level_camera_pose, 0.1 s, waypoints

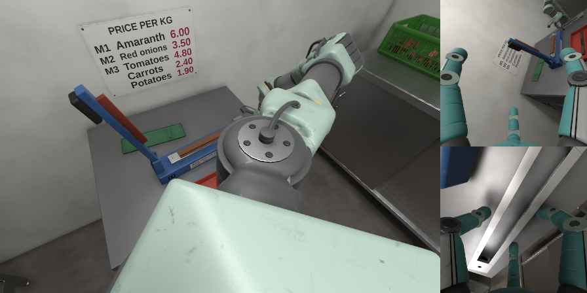R 178 670 612, 0 100 0, 82 0 57, 78, tips 0 -47 147, 40 23 147, -41 24 147. L -429 250 9, 38 7 92, 83 41 -38, 142, tips 0 82 147, 71 -41 147, -71 -41 147. Base. Head -73 51. Camera 694, 0 77 63, 100 0 0
R544667403500600500582500557078t500500500i500500500m500500500 L393562252538507592583541462142t500500500i500500500m500500500 B500500500 E500500

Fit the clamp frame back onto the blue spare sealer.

R544668403500600500582500557078i501500500 E503499
